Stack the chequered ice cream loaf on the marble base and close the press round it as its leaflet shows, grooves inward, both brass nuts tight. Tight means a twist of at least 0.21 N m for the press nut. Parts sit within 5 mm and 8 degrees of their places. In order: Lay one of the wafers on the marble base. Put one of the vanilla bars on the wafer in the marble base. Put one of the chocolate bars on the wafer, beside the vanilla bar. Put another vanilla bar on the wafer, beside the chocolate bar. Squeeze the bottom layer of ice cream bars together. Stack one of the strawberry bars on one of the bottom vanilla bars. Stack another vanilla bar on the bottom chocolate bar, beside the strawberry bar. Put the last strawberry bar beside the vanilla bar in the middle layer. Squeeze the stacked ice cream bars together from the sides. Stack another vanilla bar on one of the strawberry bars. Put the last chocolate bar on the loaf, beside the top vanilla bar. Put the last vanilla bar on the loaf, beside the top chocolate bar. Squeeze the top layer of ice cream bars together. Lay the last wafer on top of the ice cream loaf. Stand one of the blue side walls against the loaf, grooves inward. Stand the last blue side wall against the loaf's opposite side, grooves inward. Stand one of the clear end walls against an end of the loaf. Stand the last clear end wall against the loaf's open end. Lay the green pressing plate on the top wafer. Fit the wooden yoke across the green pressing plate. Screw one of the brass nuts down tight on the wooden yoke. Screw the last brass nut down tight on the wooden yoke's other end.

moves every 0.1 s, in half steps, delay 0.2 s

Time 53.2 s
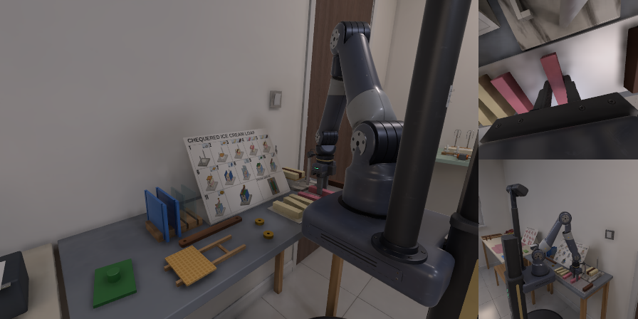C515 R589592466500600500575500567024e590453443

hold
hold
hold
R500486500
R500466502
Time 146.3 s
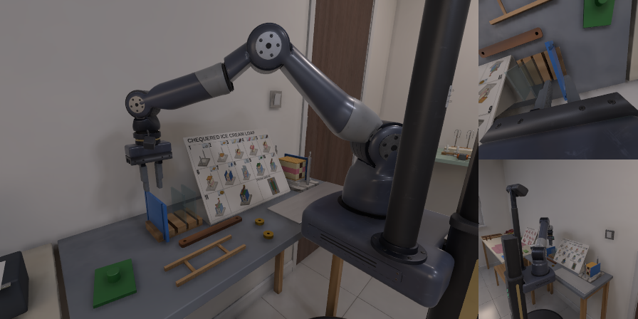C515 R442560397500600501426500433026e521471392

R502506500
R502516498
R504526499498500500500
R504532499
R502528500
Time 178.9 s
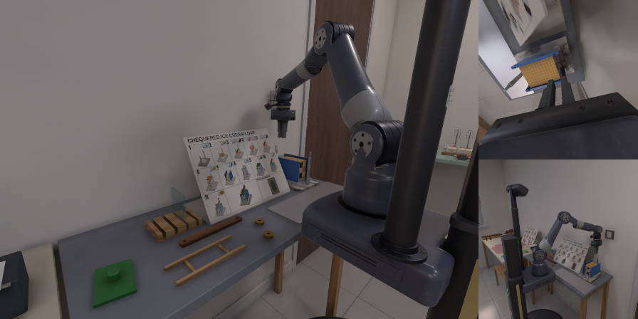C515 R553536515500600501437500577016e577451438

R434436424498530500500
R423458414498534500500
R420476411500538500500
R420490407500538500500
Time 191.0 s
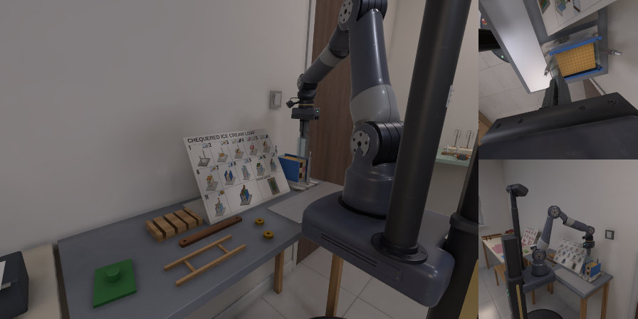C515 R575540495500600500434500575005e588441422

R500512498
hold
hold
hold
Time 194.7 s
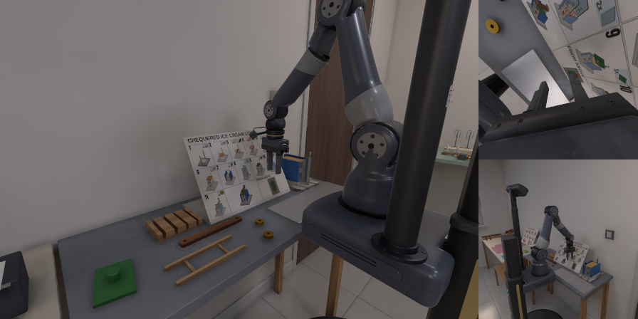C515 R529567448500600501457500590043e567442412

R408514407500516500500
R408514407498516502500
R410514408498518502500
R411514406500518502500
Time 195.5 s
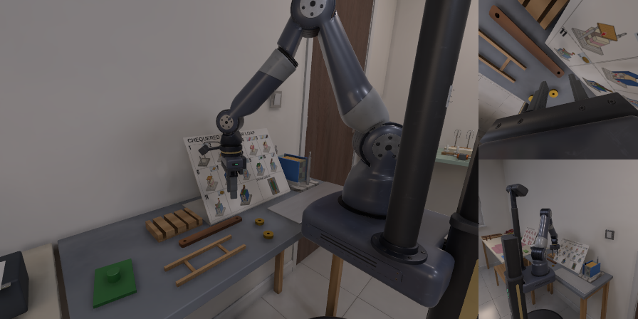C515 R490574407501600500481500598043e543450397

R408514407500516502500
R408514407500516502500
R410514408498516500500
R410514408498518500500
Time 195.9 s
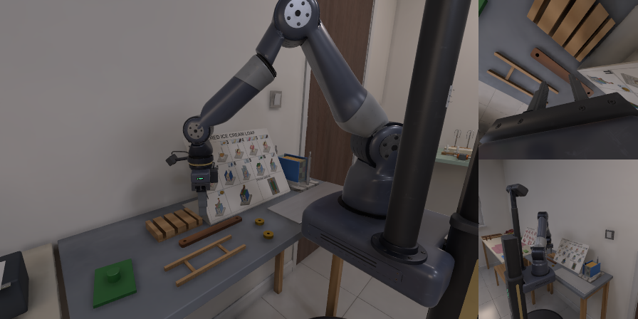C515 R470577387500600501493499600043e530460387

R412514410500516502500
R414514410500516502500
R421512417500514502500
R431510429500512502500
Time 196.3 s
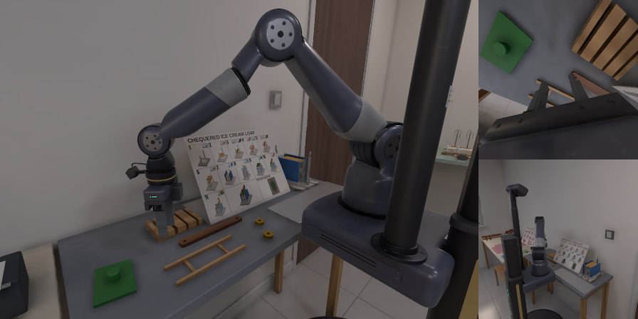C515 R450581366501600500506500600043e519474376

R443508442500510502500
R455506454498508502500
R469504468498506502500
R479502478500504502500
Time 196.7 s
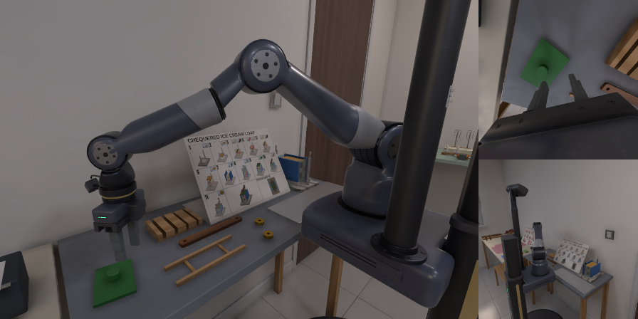C515 R438583354501600501513499599043e512488370

R490502488
hold
hold
hold
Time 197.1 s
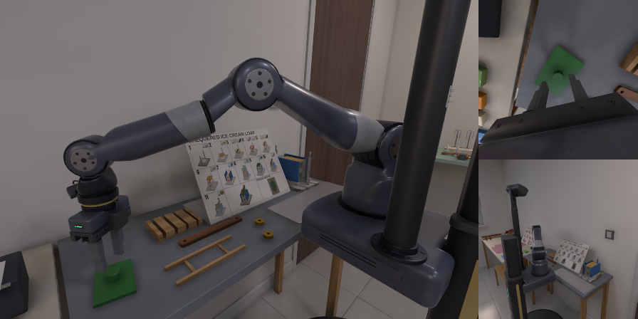C515 R434583350500600500515500599043e511493368

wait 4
R502496502
hold
hold
hold
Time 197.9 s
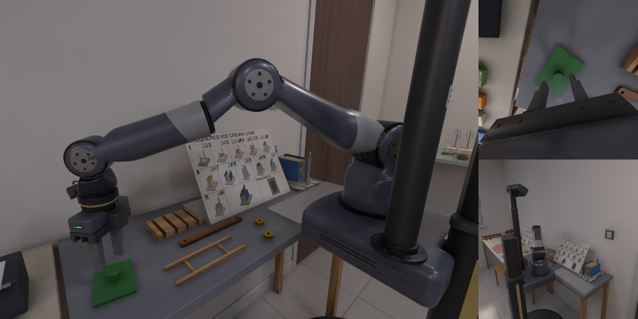C515 R434583350500600500515500599043e511492368

R504514501500502500492
R504530499
R504536499
R504534501
R504528501
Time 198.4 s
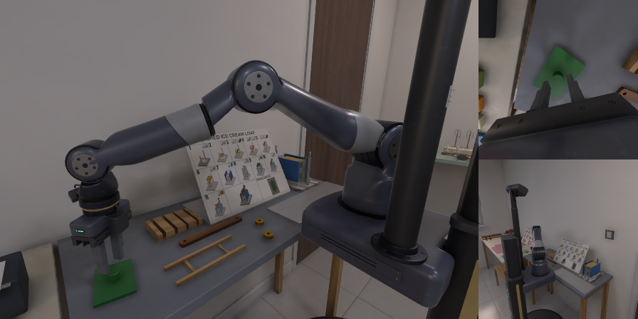C515 R434588350500600500516500599035e510495368

R502516500500500500465
R502506500
hold
hold
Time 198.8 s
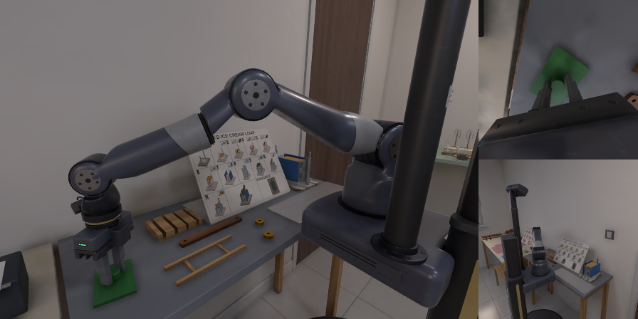C515 R434593350500600500516500599025e509497367

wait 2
R504488503
R509474510
R526462529500498500500
R544456552
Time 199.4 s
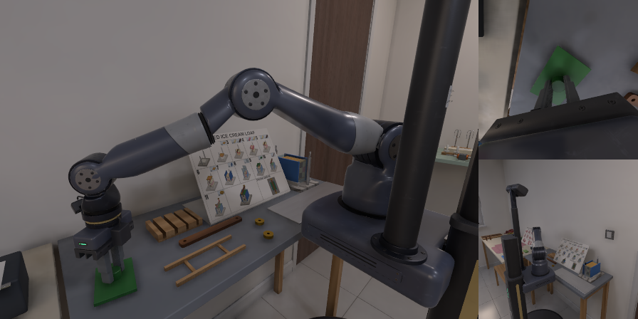C515 R435590351500600500516500599024e510495368

R561450571500498500500
R573444583500498500500
R576442588500496498500
R576442590500496498500
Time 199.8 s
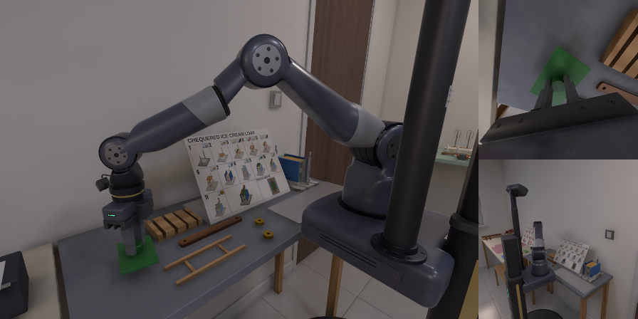C515 R447580365499600500514500599024e518475376

R576444588
R576442588500496500500
R576442588
R576442590500496498500
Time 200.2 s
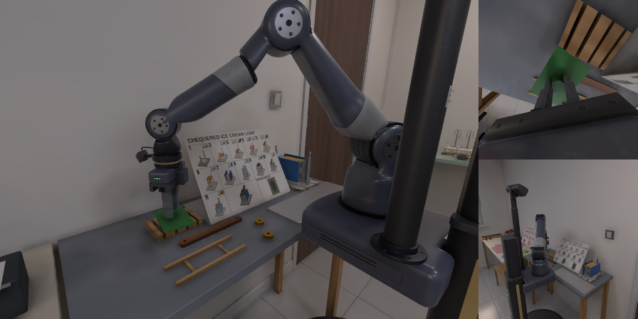C515 R464568384499600500511500599024e532458386

R576444590
R576442590500498498500
R576442590500496500500
R576442590
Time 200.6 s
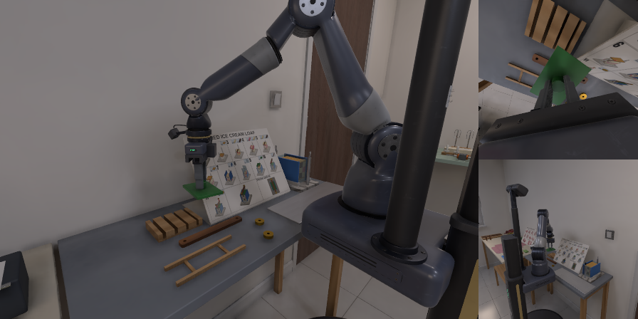C515 R480556404500600499509501600024e548447394

R576442590502496498500
R576442590502496498500
R576444590500496498500
R576446592
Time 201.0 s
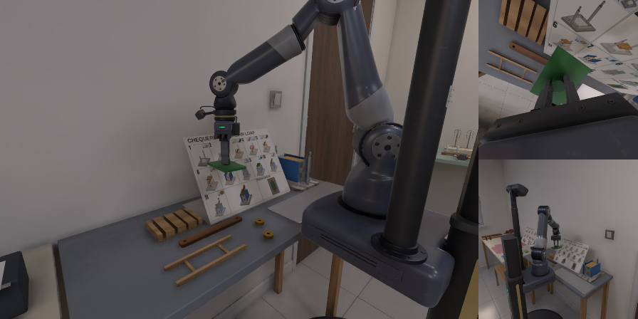C515 R496544423500600500506500600024e564440399

R575448594500496500500
R577454594
R581460597502496498500
R581466597
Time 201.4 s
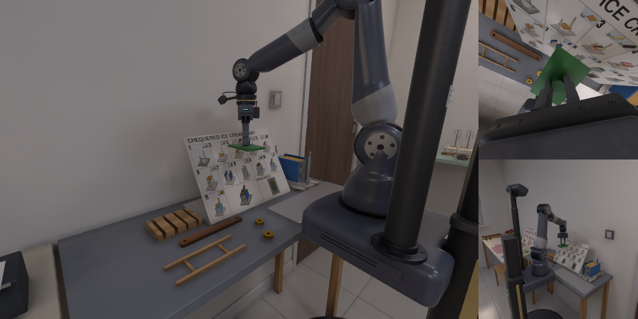C515 R513533443499600499504501600024e576437400

R581472599500496498500
R582478601
R580484601502496500500
R582488601502496500500
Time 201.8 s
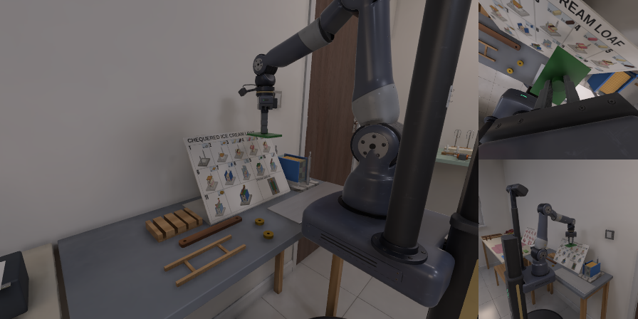C515 R531527464500600499501501600024e580437404

R584496602500496498500
R582506599500496498500
R581524597
R578542592502498500500
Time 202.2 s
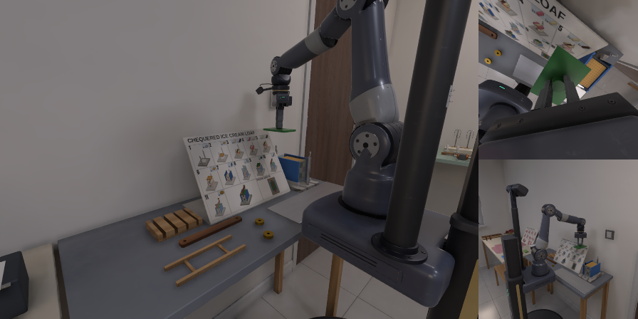C515 R551527488500600499498501600024e582439414

R565564580502496500500
R552580564
R535584545
R522580526
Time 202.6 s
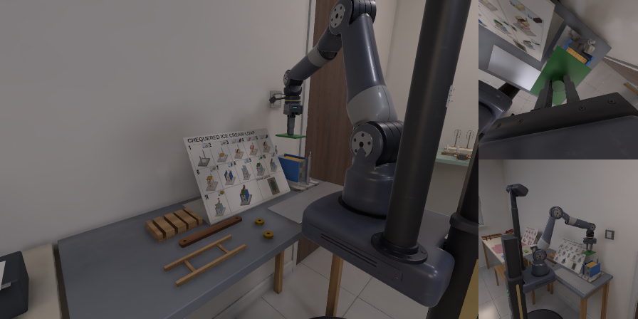C515 R563540502500600499496501600024e583445429

R510570514
R505556507
R504536503
R502520500
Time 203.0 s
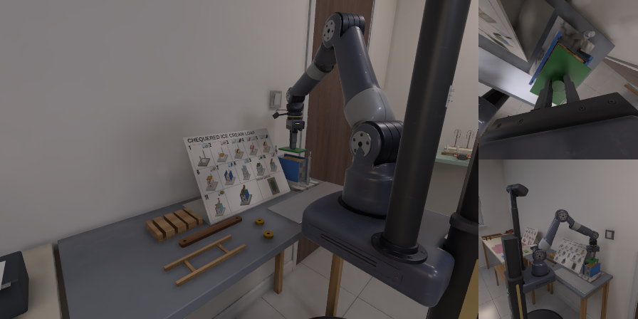C515 R566556506500600500496500600024e582450438

R500508498
hold
hold
hold
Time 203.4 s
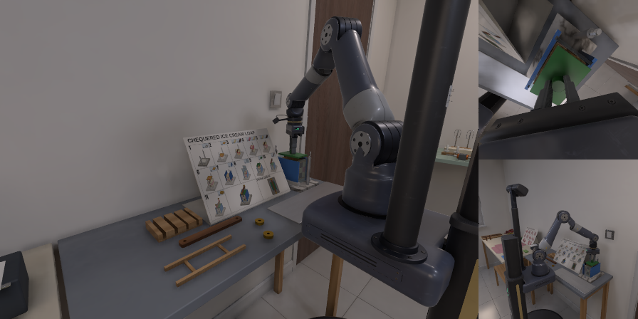C515 R566558506500600500496500600024e582451439

hold
hold
hold
R500500498
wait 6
R498508500
R495518503500498500500
R498522502
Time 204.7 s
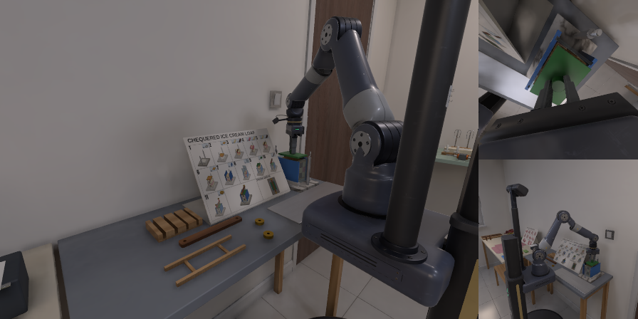C515 R566559506500600500496500600024e581451439

R500520500
R501518496
R501516496
hold
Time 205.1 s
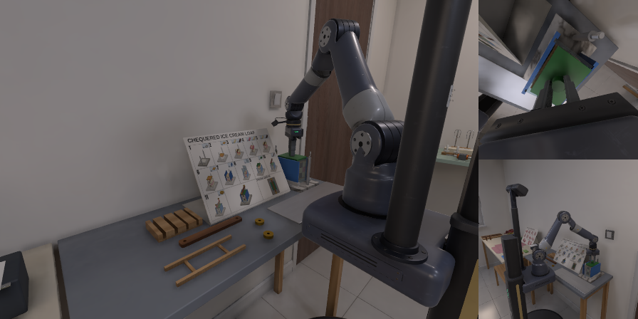C515 R565562507500600502496498600024e581452440

hold
R501500496
R501488496
R502480498
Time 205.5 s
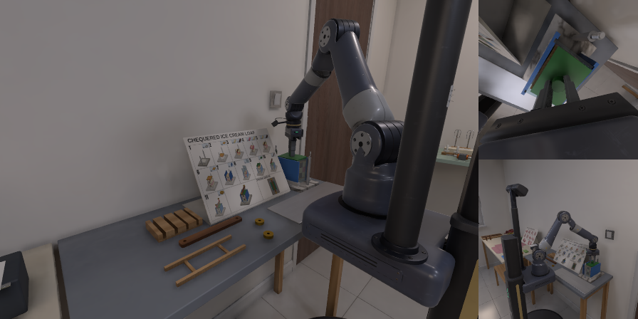C515 R565562507500600502495498600024e581452440

R500476498
R500484498
hold
hold
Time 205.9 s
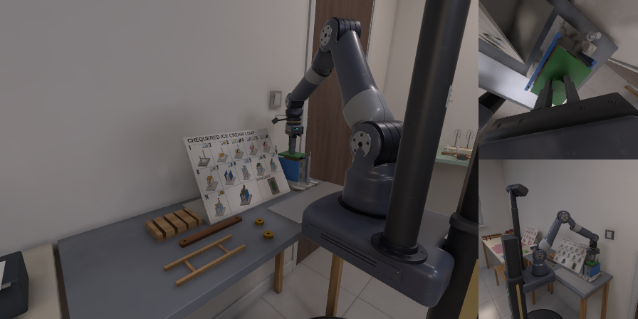C515 R565558507500600500495500600024e581451439

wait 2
R500504498
R498512498
R498518498
R500520498
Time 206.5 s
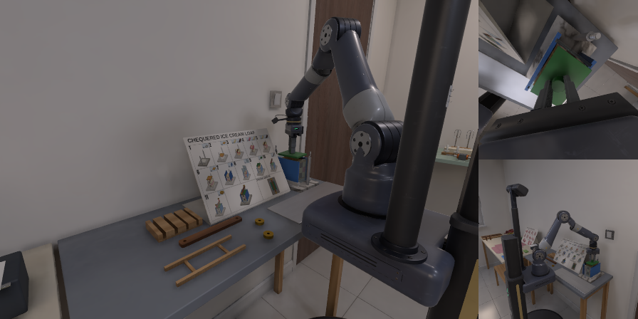C515 R565559507500600500496500600024e581451440

R500516498
R501514496
R501514496
hold
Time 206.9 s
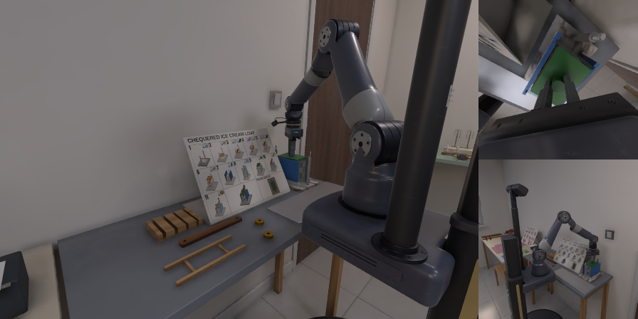C515 R565562507500600502496498600024e581452440

hold
R501500496
R501488496
R502478498
R502474498
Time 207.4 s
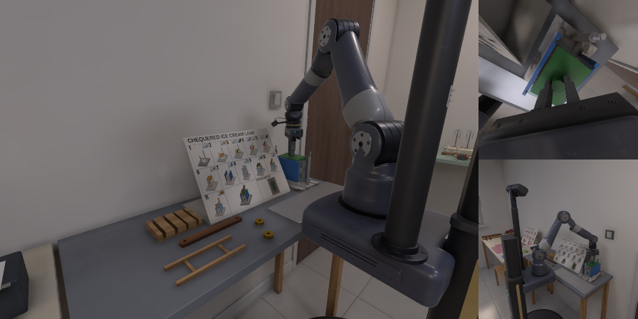C515 R565561506500600501495499600024e581452440

R500484498
R500494500
hold
hold
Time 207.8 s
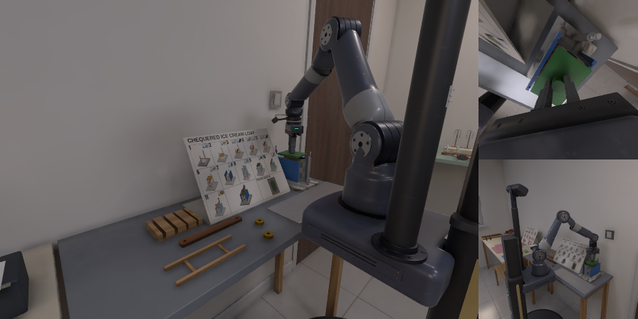C515 R565558506500600500496500600024e581451439

hold
R498506498500500502500
R498514498
R498518498
R500520498
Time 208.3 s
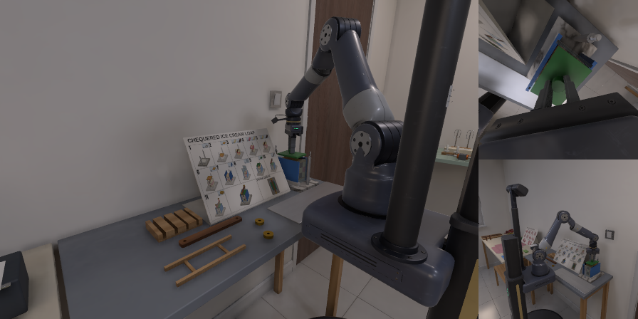C515 R565559506499600500495500600024e581451440

R500518498
R502514498498500500500
R502512498
hold
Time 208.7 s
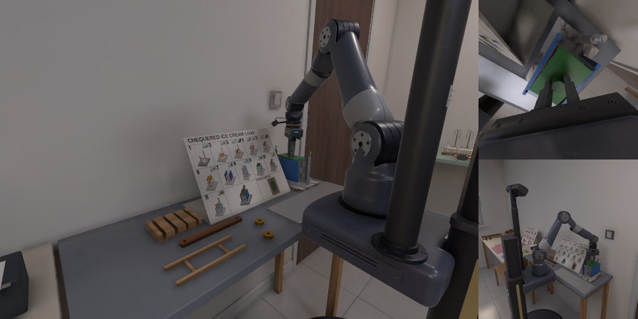C515 R565563506499600500495500600024e581453441

hold
hold
R500500500500496498500
R502498500499494496500
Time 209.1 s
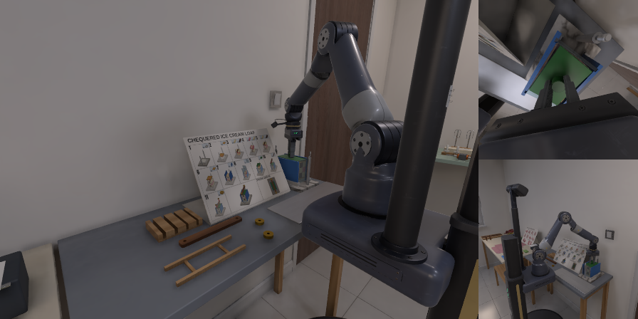C515 R565563506499600499495501600024e580453442

R502496500497492493500
R504496499497492493500
R502498498499496496500
R500500498
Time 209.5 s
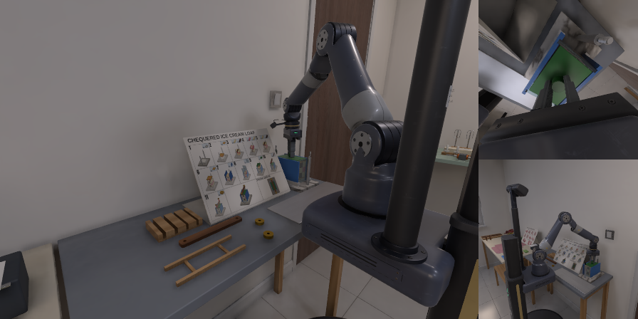C515 R565563506504600497490503599024e579454442

hold
hold
hold
R502500498498500500511
hold
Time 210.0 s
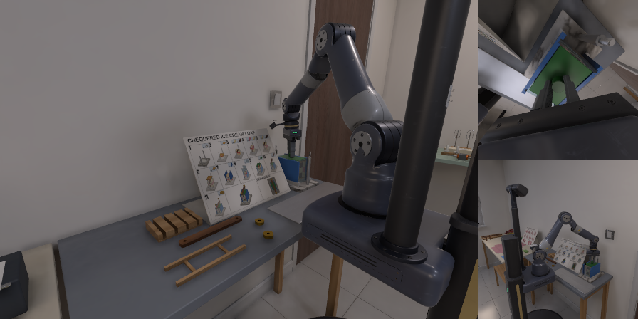C515 R565563506505600497490503599024e579454442

R502500500500500500500
R500498500
R500490498
R500476498
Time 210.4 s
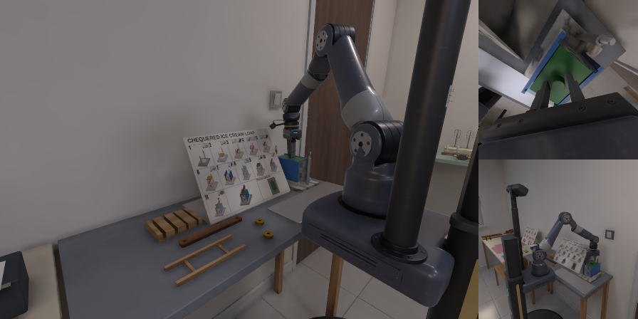C515 R565563506505600496490504599035e579454443

R500468498
R500466498502500502500
R490470488503508505500
R473478467505522507500
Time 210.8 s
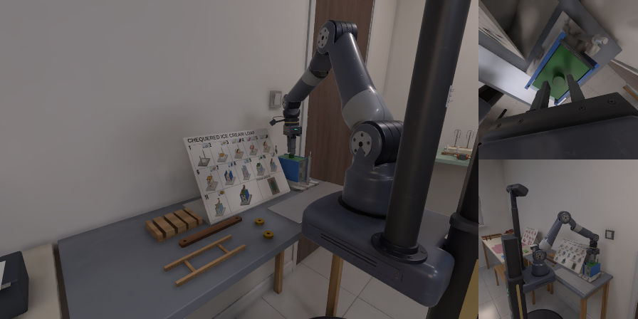C515 R565557506504600497490503599035e580452440

R453488441505538507500
R439496419504552503500
R429500405500560500500
R426502400500562500500
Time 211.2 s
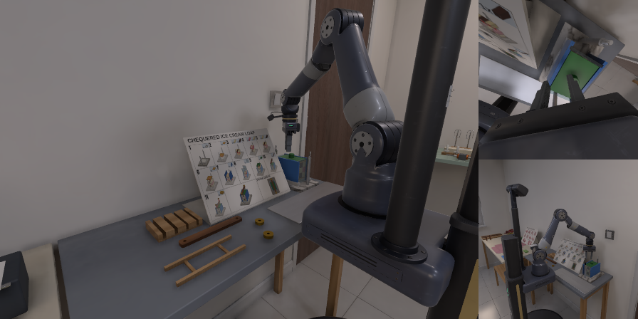C515 R553555492500600500522500598035e578446430

R426508400500564500500
R426512400500564500500
R424516400500564500500
R425518402500564502500
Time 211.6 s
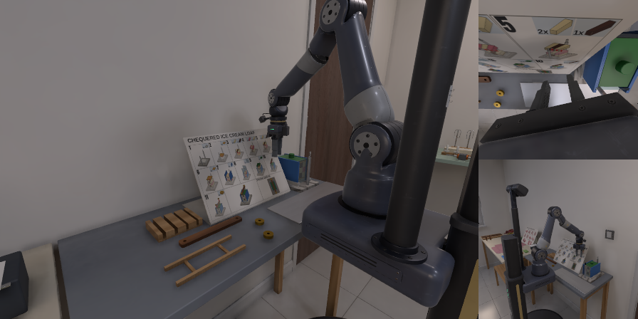C515 R536557470501600501565499576035e573442419

R425522402498564502500
R425526402498562500500
R425532402500562500500
R427534406500562502500
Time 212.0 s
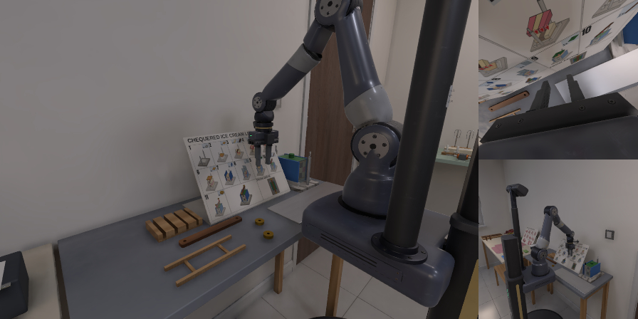C515 R520562449501600500593499538035e566442412

R429536407500562502500
R427538404500562502500
R427538404500560502500
R427538406500560502500
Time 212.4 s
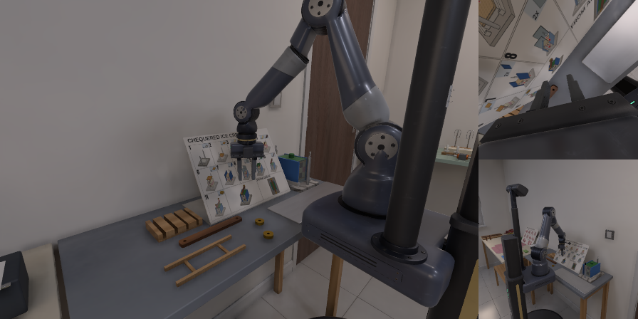C515 R506569430500600501600500497035e554445407

R428538409498560502500
R430536411498560502500
R435534418500554500500
R445528430500546500500
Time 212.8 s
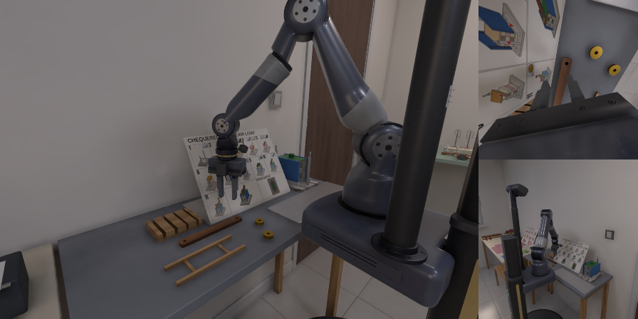C515 R490577410500600500589500454035e541452399

R455524442500538502508
R465518455500530502500
R473512467500522502500
R483506479500514502500
